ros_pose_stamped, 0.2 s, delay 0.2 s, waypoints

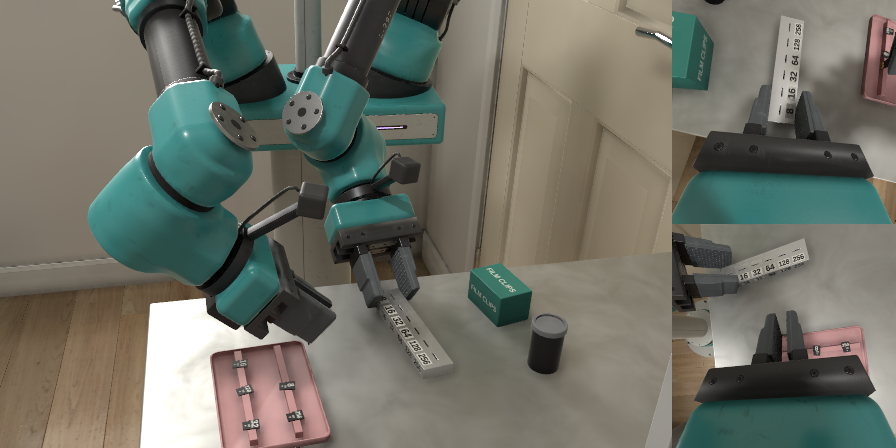R 821 -56 60, -8 72 -69, 99 11 0, 10. L 729 38 24, 79 18 -58, 23 -97 0, 32. Camera 1397 -92 481, -87 9 -48, 10 99 0
right_pose: {position: {x: 0.8213, y: -0.0559, z: 0.0600}, orientation: {x: -0.614, y: -0.684, z: -0.263, w: 0.294}}
right_gripper: {position: 0.0103}
left_pose: {position: {x: 0.7295, y: 0.0377, z: 0.0235}, orientation: {x: -0.884, y: -0.102, z: -0.454, w: 0.050}}
left_gripper: {position: 0.0318}

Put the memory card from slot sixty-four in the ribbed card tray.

right_pose: {position: {x: 0.8330, y: -0.1041, z: 0.0551}, orientation: {x: -0.639, y: -0.676, z: -0.250, w: 0.268}}
right_gripper: {position: 0.0081}
left_pose: {position: {x: 0.7294, y: 0.0378, z: 0.0216}, orientation: {x: -0.884, y: -0.108, z: -0.452, w: 0.047}}
left_gripper: {position: 0.0216}
